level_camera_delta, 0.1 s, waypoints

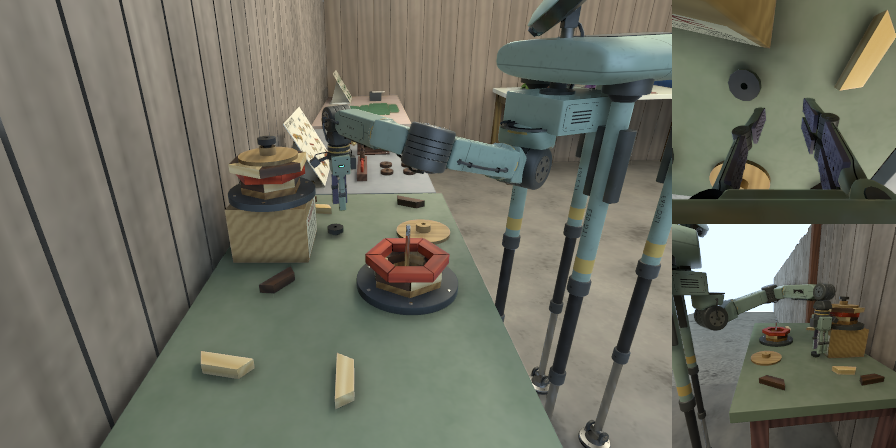R -2 453 1155, 1 100 0, -13 0 99, 47. Base. Camera 531, -2 42 91, 100 4 0

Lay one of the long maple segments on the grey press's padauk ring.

R452513564500524501500 B500500500
